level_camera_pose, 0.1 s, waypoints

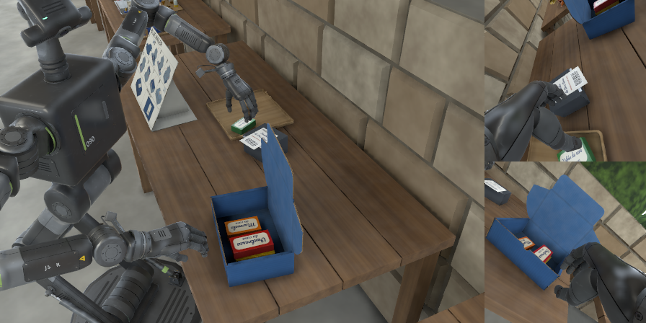R -172 822 724, 38 91 19, 81 -42 40, 31, tips 15 24 124, 21 70 125, 4 69 126, -12 70 121, -27 72 110. L -64 848 1384, -1 100 2, -69 -2 72, 79, tips 15 0 125, 21 -94 126, 4 -94 126, -13 -94 122, -28 -96 107. Base. Camera 973, -4 61 79, 100 6 0
R457705431538591519581458540031t500500500i500500500m500500500r500500500l500500500 L484712596499600502431498572079t500500500i500500500m500500500r500500500l500500500 B500500500

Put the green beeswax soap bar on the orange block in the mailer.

R457705431538591519581458540032 L485716617500600501427499568079l500501500
